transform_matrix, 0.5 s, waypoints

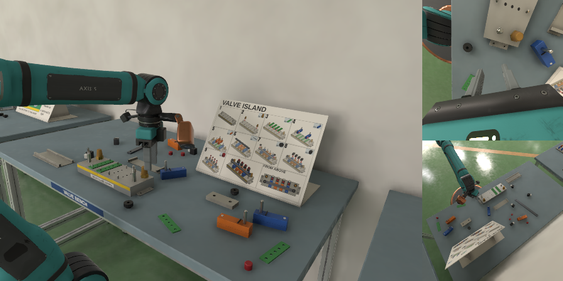R 313 -77 118, 1 2 -100, 96 27 1, 40. Camera -385 -568 469, 88 37 -31, 40 -92 4
matrix: -0.270 0.963 0.005 0.313 0.963 0.269 0.016 -0.077 0.014 0.009 -1.000 0.118; gripper: 0.040

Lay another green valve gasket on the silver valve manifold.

matrix: 0.408 0.913 -0.001 0.235 0.913 -0.408 0.001 -0.180 0.001 -0.001 -1.000 0.115
